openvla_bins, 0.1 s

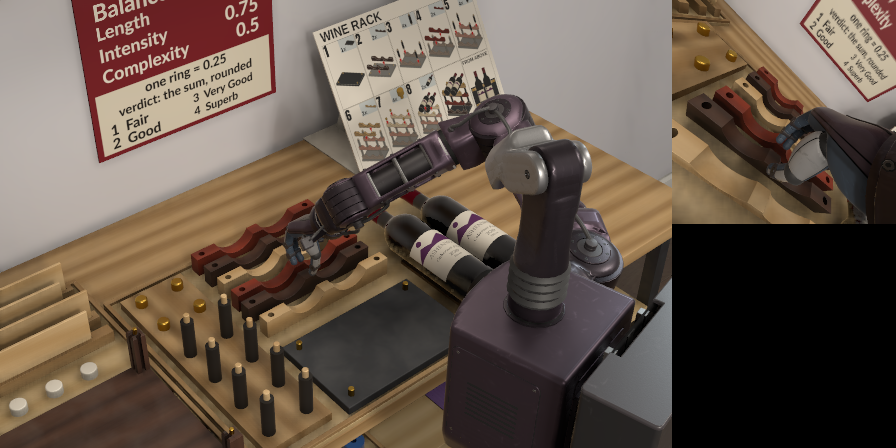R -53 67 1790, 1 79 61, -64 -46 61, 28, tips 12 19 105, 20 60 105, 5 59 105, -8 34 56, -18 33 50. Base. Camera 1209, -1 -79 -61

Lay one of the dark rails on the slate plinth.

129 132 131 128 128 128 89 128 128 128 128 128 128 128 128 128 128 128 128 128 128 128 128 128 128
